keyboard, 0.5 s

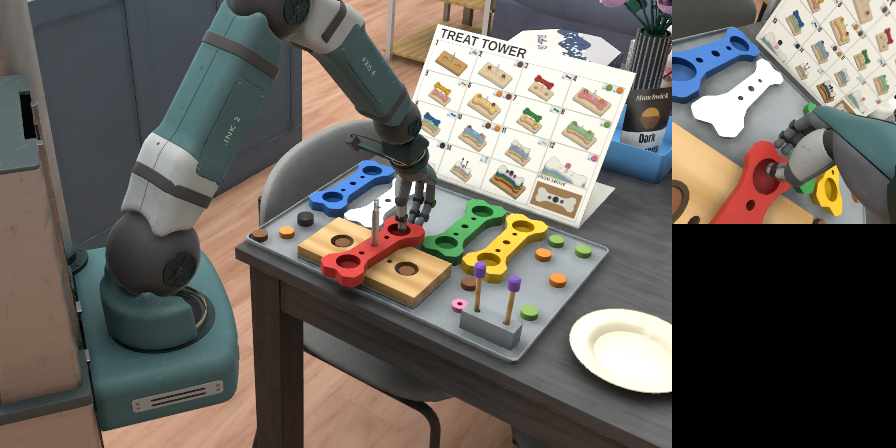R 146 782 1233, -10 98 -17, 64 20 74, 23, tips 15 27 124, 23 65 125, 7 65 125. Base. Camera 834, 1 54 84, 100 -2 0

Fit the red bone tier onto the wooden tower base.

> d1 f1 w2 i2 l2 z28 thumb 0 -10 0 index 0 11 0 middle 0 10 0
